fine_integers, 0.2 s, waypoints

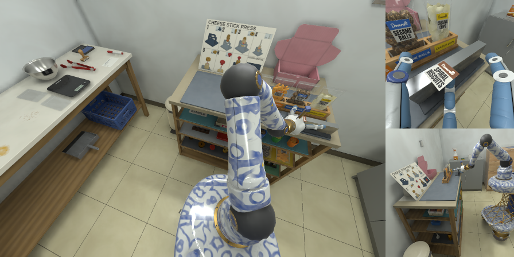R 475 -362 854, 44 -79 -42, -88 -28 -39, 105, tips 0 -86 146, 71 41 147, 13 -7 128. Base. Camera 12 154 1437, 58 2 -82, 4 -100 0
47491,-36200,85395,17536,-16494,14614,10549,0,-8553,14611,7107,4118,14652,1261,-729,12756,0,0,0

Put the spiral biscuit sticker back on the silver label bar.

47285,-35905,86773,17526,-16494,14605,10509,0,-8538,14617,7137,4075,14599,1210,-734,12796,-5,-3,4
